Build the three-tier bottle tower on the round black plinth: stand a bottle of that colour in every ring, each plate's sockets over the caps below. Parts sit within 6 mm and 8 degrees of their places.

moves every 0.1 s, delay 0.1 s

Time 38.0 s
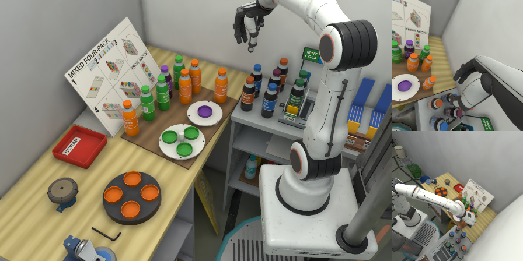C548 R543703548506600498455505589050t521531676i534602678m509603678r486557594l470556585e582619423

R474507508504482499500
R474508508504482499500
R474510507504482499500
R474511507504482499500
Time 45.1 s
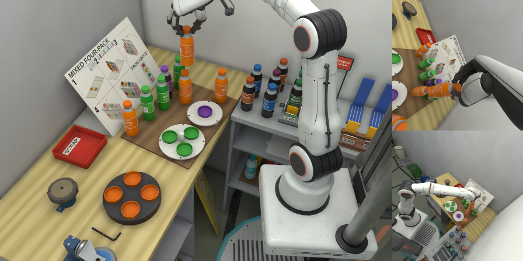C548 R488689540493593535401497488021t522546676i534588678m508589677r485561579l469559572e572623435

R476508450499492500500
R477509451499493500500
R478509450499493500500
R477509449499492500500
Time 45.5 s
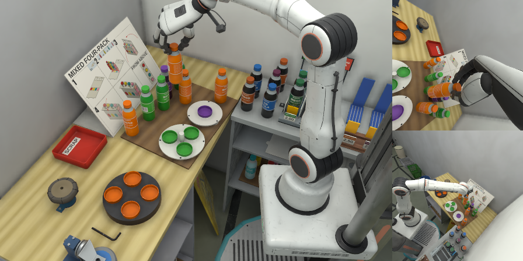C548 R478694519490594534403498478021t522546676i534588678m508589677r485561579l469559572e575620426

R477508450499492501500
R477508451499492501500
R477509450499492500500
R478508451499492500500
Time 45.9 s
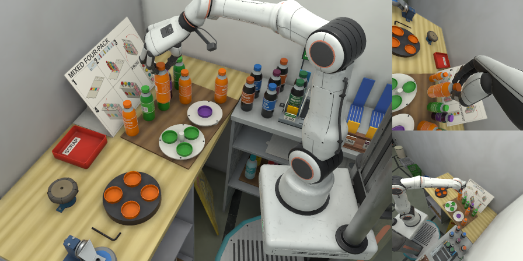C548 R467698498487594532406498467021t522546676i534588678m508589677r485561579l469559572e577620420

R477509450499492501500
R477508451499492501500
R477508451499492501500
R478508452499492501500t500524492
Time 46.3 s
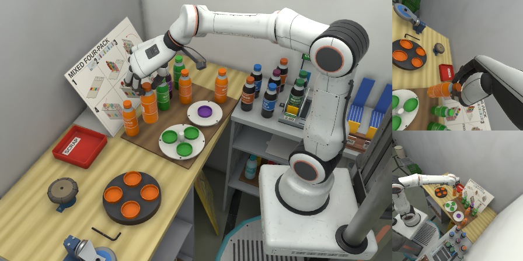C548 R457702476483594530410498456021t522546676i534588678m508589677r485561579l469559572e577619418

R478509452499492501500
R477509451499492501500
R478508452499492500500
R478508452499492500500
